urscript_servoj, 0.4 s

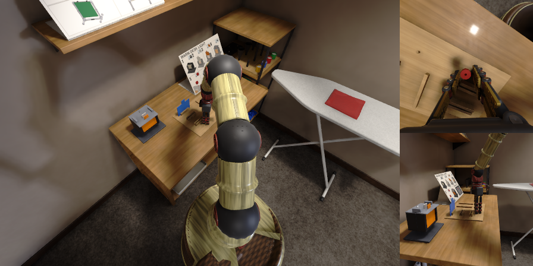R joints 35 38 32 72 0 39 -74, 567 -376 29, -1 0 -100, -63 78 1, 35. Torso joints 245. Camera 34 139 945, 43 -37 -82, -65 -76 0
servoj([0.6122, 0.6652, 0.5571, 1.2486, -0.0009, 0.6724, -1.2897])
rq_move(187)
set_torso([0.245])

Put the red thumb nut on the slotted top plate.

servoj([0.6121, 0.6634, 0.5571, 1.2492, -0.0009, 0.6704, -1.2902])
rq_move(223)
